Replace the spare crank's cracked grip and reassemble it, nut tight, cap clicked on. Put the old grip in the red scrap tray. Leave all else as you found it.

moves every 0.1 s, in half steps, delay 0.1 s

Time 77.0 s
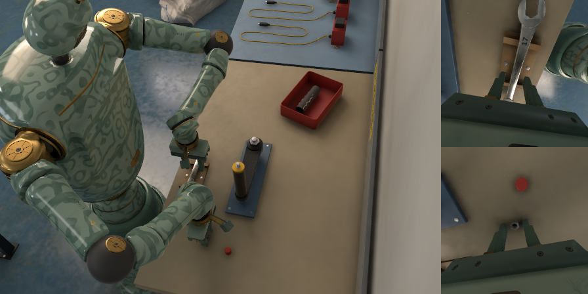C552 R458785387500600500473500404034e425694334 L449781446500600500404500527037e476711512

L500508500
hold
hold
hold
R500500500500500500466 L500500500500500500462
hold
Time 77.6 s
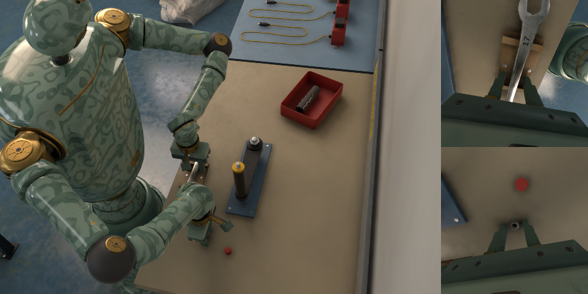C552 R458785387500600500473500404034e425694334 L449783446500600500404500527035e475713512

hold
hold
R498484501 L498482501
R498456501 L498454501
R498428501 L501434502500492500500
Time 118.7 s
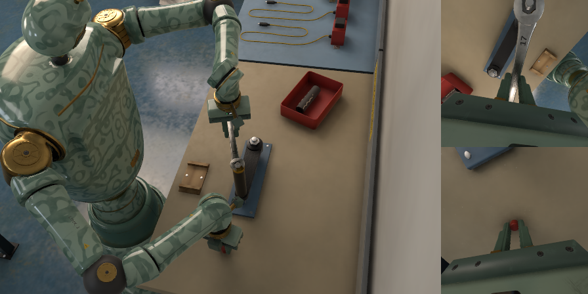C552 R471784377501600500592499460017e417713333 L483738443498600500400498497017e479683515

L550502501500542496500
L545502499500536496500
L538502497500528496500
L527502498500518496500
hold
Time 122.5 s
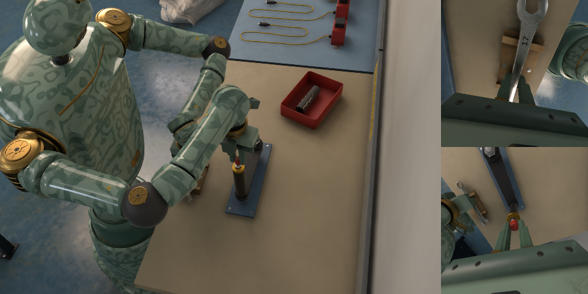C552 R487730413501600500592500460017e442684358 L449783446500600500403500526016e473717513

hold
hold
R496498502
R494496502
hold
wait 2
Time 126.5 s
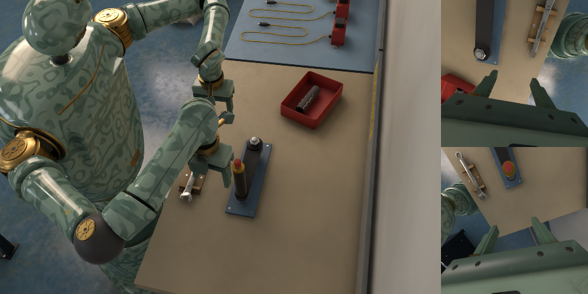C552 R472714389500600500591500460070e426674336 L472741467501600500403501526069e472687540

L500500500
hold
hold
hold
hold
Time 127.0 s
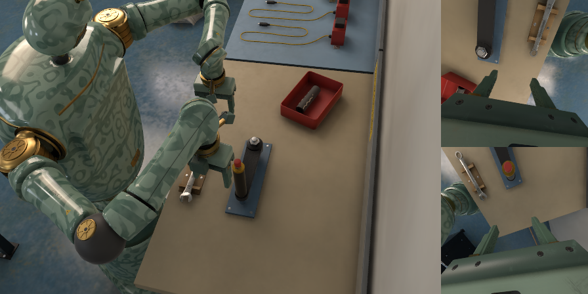C552 R472714389500600500591500460070e426674336 L473740468501600500403501526069e472687540

hold
hold
hold
hold
hold
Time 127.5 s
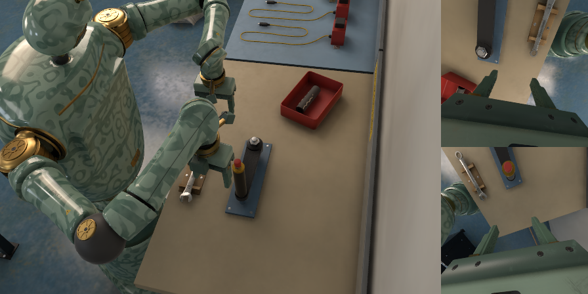C552 R472714389500600500591500460070e426674336 L473740468501600500403501526069e472687540

done
